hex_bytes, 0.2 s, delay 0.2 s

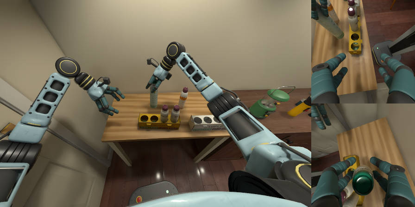R -24 375 464, -52 85 -5, 19 18 97, 30, tips 19 -23 131, 19 23 131, -19 28 132, -19 -28 132. L -186 374 327, 57 82 -6, -10 0 -100, 76, tips 19 46 131, 19 -46 132, -19 -46 131, -19 46 131. Base. Head -12 48. Camera 618, 0 75 67, 100 0 0

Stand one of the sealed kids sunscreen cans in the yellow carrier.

81C71891088D7F77B3BA28008008008008008008007E67ED80081A7ED7FC8017FE80080080051A800800800800800800800800800800800800800800800800800
